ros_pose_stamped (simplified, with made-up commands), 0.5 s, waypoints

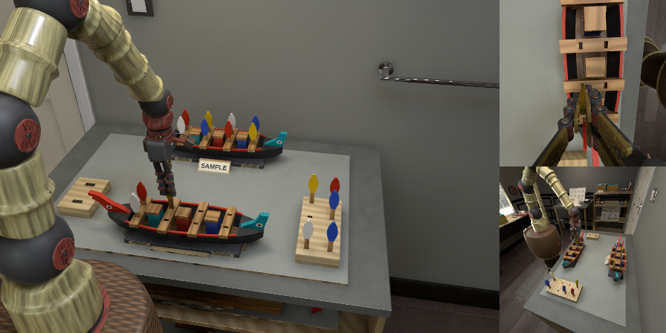R 499 -62 166, -1 0 -100, -100 2 1, 6. Base. Camera -439 -461 966, 79 14 -59, 16 -99 -1
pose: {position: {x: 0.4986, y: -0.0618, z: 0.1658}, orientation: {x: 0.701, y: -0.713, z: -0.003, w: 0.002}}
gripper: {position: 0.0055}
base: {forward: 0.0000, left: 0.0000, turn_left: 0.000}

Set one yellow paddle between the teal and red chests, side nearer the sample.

pose: {position: {x: 0.4987, y: -0.0615, z: 0.1526}, orientation: {x: 0.701, y: -0.713, z: -0.004, w: 0.001}}
gripper: {position: 0.0000}
